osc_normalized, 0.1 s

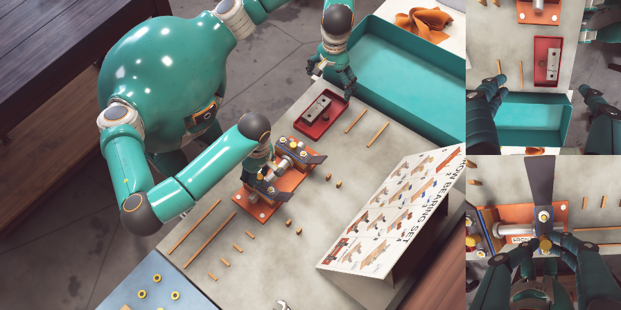R 429 -86 126, -1 1 -100, -5 -100 -1, 12, tips 0 -14 145, 12 15 146, -12 15 146. L 421 236 175, -1 0 -100, -100 4 1, 115, tips 0 66 145, 12 -65 147, -12 -65 147. Base. Camera 816 -483 1209, -39 32 -86, 76 64 -11

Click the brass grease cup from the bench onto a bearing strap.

[0.000, 0.000, 0.000, 0.000, 0.000, 0.000, 1.00, 0.000, 0.000, 0.000, 0.000, 0.000, 0.000, 0.000, 0.000, 0.000, 0.000, 0.000, 0.000, 0.000, 0.000, 0.000, -0.83, 0.000, 0.000, 0.000, 0.000, 0.000, 0.000, 0.000, 0.000, 0.000, 0.000, 0.000, 0.000]
